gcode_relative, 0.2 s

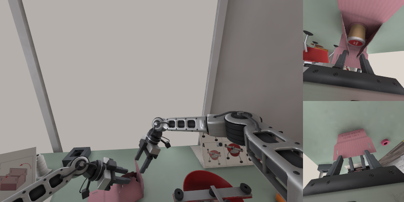R 519 -120 138, -3 50 -86, -100 -7 0, 66. L 514 -53 96, 5 -79 -61, 100 7 0, 39. Base. Camera 127 -32 554, 90 -34 -27, -35 -94 0

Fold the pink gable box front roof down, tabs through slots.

T1 G91 G1 X-0.4 Y8.4 Z0.0 A-0.5 B0.2 C0.0 S66.2
T2 G91 G1 X0.0 Y1.9 Z0.7 A-2.7 B-0.2 C0.1 S53.4
